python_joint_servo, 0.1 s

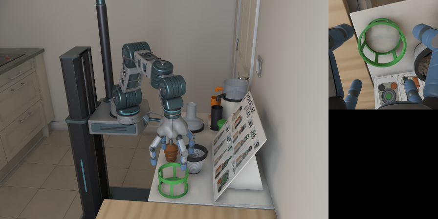R joints 69 -13 26 79 0 75 -89, 365 -511 147, 0 1 -100, 83 55 0, 129, tips 0 -74 158, 74 0 158, 0 74 158, -73 0 158. Torso joints 578. Base. Camera 460 -1446 761, -12 90 -42, 99 12 -2
arm.servo_j([1.199, -0.230, 0.455, 1.384, -0.002, 1.308, -1.551])
arm.gripper.move(0.129)
arm.move_thumb(0.000, -0.074, 0.158)
arm.move_index(0.074, 0.000, 0.158)
arm.move_middle(0.000, 0.074, 0.158)
arm.move_ring(-0.073, 0.000, 0.158)
torso.move(0.578)
base.move(0.000, 0.000, 0.000)

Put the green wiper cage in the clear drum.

arm.servo_j([1.200, -0.231, 0.456, 1.385, 0.010, 1.303, -1.560])
arm.gripper.move(0.132)
arm.move_thumb(0.000, -0.076, 0.158)
arm.move_index(0.075, 0.000, 0.158)
arm.move_middle(0.000, 0.076, 0.158)
arm.move_ring(-0.076, 0.000, 0.158)
